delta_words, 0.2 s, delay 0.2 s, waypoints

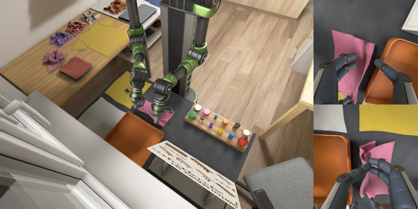R -170 924 554, 0 100 0, 44 0 90, 0, tips 0 5 141, 12 15 145, -12 15 146. L -44 929 469, 0 100 0, -39 0 -92, 41, tips 0 29 145, 12 -29 147, -12 -29 147. Base. Camera 1000, -6 85 52, 100 7 0

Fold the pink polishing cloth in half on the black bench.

R right 1 tipaway 0t500513492i500488495m500487495 L right 2 down 8 away 2 tipaway 0 open 3t500501500i500500500m500499500 B500501500
